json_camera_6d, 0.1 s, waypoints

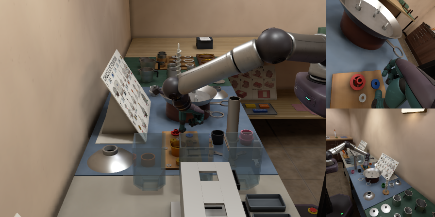R 98 83 1358, 1 92 39, 63 -31 71, 22, tips 17 21 106, 17 73 107, 6 44 74, -10 40 66, -21 39 59. Base. Camera 642, -1 -92 -39
{"arm": {"position": [0.098, 0.083, 1.358], "rotation": [-0.774, -0.239, 0.586, 0.633, -0.308, 0.710], "gripper": 0.022, "thumb": [0.017, 0.021, 0.106], "index": [0.017, 0.073, 0.107], "middle": [0.006, 0.044, 0.074], "ring": [-0.010, 0.040, 0.066], "little": [-0.021, 0.039, 0.059]}, "base": [0.000, 0.000, 0.000]}

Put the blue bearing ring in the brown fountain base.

{"arm": {"position": [0.102, 0.086, 1.365], "rotation": [-0.774, -0.239, 0.586, 0.633, -0.308, 0.711], "gripper": 0.022, "thumb": [0.016, 0.022, 0.106], "index": [0.016, 0.073, 0.107], "middle": [0.006, 0.044, 0.074], "ring": [-0.010, 0.040, 0.067], "little": [-0.021, 0.039, 0.058]}, "base": [0.001, 0.001, -0.001]}
